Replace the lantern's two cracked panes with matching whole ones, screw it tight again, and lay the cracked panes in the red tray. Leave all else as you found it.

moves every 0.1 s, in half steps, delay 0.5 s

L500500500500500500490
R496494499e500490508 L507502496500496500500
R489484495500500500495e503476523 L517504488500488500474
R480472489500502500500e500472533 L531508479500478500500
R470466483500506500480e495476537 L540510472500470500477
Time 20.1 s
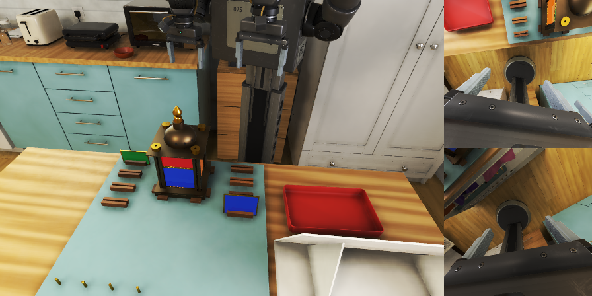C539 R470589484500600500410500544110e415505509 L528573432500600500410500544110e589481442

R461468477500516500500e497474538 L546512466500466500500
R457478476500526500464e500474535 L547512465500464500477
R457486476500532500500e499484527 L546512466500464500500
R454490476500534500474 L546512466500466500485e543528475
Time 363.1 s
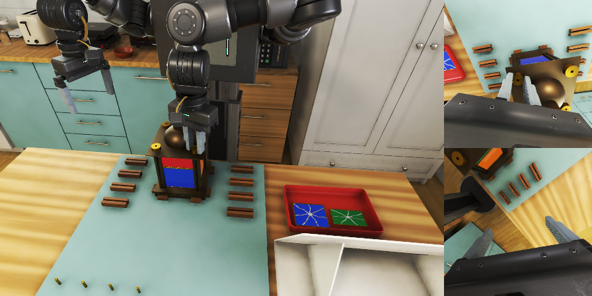C539 R415587410500600500451500413110e371503451 L485607384500600499412500547022e543521395

L500500500500610500500
L500500500500612500500
L500500500500612500500e492476512
L500500500500614500500
L500500500500612500500
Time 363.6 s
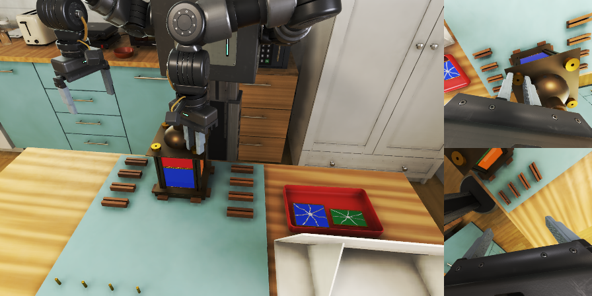C539 R415587410500600500451500413110e371503451 L485607384500600499432500573022e543519395

L500500500499612499500
L500500500499614499500e489476514
L500500500500614500500
L500500500500614500500
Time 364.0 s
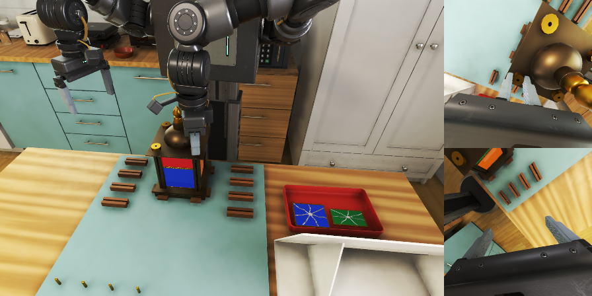C539 R415587410500600500451500413110e371503451 L485607384500600500507500600022e542515398

L500500500500614500500e488476516
L500500500500614500500
L500500500499614501500
L500500500499614501500
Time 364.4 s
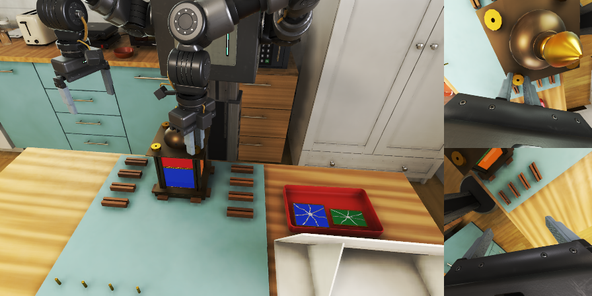C539 R415587410500600500451500413110e371503451 L485607384500600500577500564022e540510400

L500500500500612500500e493490507
L500500500500614500500
L500500500500612500500e500502500
L500500500499614501500
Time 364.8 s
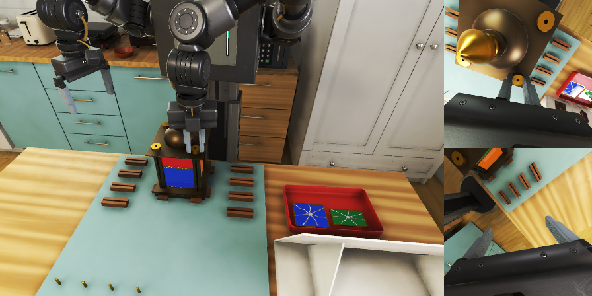C539 R415587410500600500451500413110e371503451 L485607384500600500597500477022e538506403

L500500500499614501500e503504497
L500500500500612500500
L500500500500612500500e501504496
L500500500500612500500
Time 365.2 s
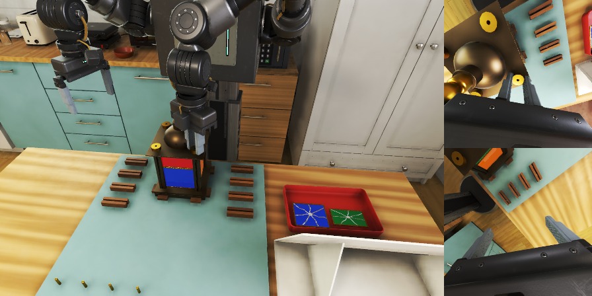C539 R415587410500600500451500413110e371503451 L485607384500600500558500418022e537505404

L500500500500614500500e500500500
L500500500500614500500e499500501
L500500500499614501500
L500500500499614501500
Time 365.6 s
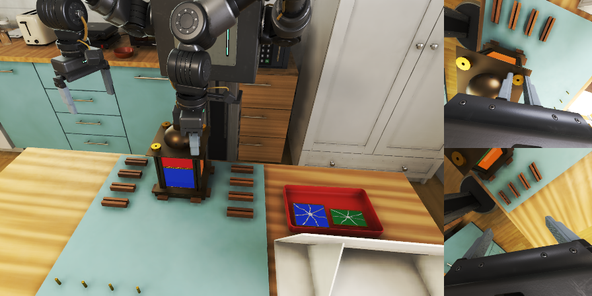C539 R415587410500600500451500413110e371503451 L485607384500600500480500402022e537505404

L500500500500606500515
L500500500500568500510
L500500500500528500500
hold
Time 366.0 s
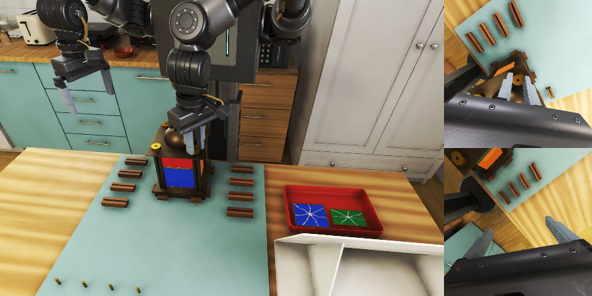C539 R415587410500600500451500413110e371503451 L485607384500600500415500448022e536504405

hold
L500500500
L500500500500492500500
L500500500500454500500
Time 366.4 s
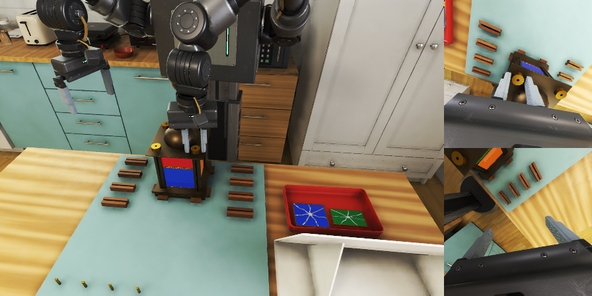C539 R415587410500600500451500413110e371503451 L485607384500600500400500497037e535502407

L500500500500412500500
L500500500500390500500
L500500500500386500500e512516487
L500500500500386500500
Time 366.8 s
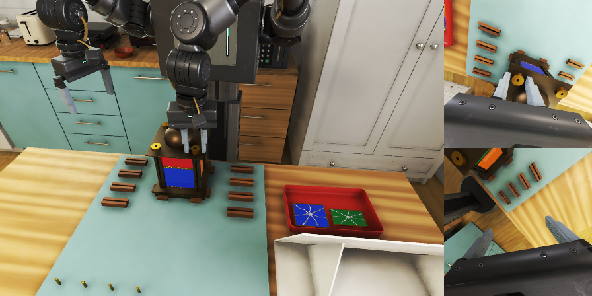C539 R415587410500600500451500413110e371503451 L485607384500600500400500495032e535502406

L500500500500386500500
L500500500500386500500
L501500499500386500500
L503500500500386500500
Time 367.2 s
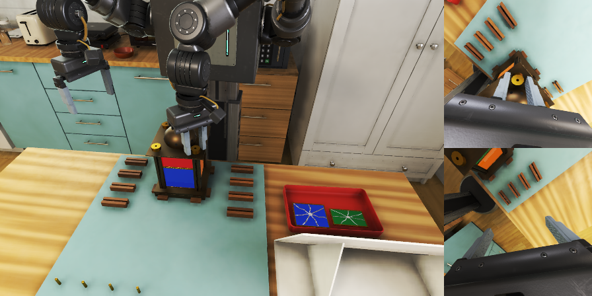C539 R415587410500600500451500413110e371503451 L485607384500600500435500424032e537506403

L501500501500386500500e507516490
L499500501500388500500
L499500501500386500500
L500500500501388499500
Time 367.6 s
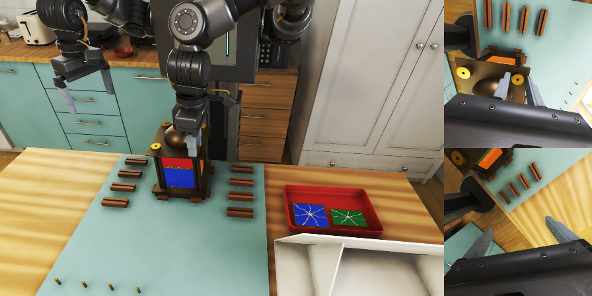C539 R415587410500600500451500413110e371503451 L484607384499600500501500400032e540510400

L501500499500388500500
L500500500500386500500e504520490
L501500501500386500500
L500500500500386500500e497500500
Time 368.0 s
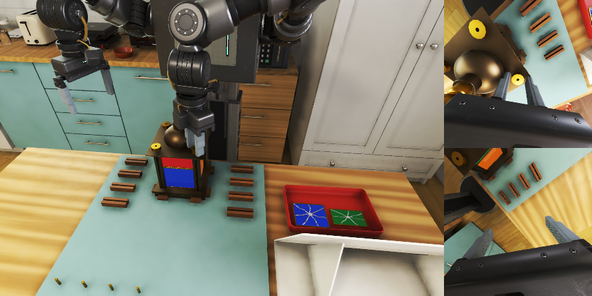C539 R415587410500600500451500413110e371503451 L484607384499600500581500441032e542514398

L500500500500386500500
L499498501500388500500e497494503
L500500503501386501500e497494503
L501500501500386500500
